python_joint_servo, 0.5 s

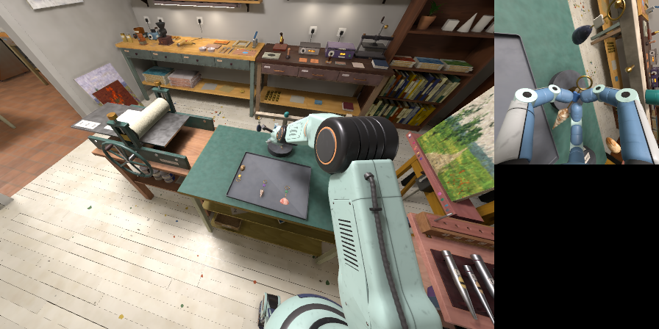R joints -18 50 80 12 -3 46, 744 250 180, 72 24 -66, 59 -70 39, 13, tips 0 -15 133, 13 7 133, -13 7 133. Torso joints 320. Base. Camera 43 229 767, 62 16 -77, 24 -97 0
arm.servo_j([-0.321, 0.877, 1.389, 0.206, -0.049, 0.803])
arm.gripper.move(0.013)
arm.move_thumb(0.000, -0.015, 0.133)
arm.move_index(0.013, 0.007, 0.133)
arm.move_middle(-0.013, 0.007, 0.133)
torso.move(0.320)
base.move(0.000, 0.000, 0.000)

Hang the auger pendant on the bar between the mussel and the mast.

arm.servo_j([-0.366, 0.918, 1.473, 0.301, -0.467, 0.967])
arm.gripper.move(0.000)
arm.move_thumb(0.000, -0.006, 0.127)
arm.move_index(0.003, 0.002, 0.126)
arm.move_middle(-0.002, 0.001, 0.125)
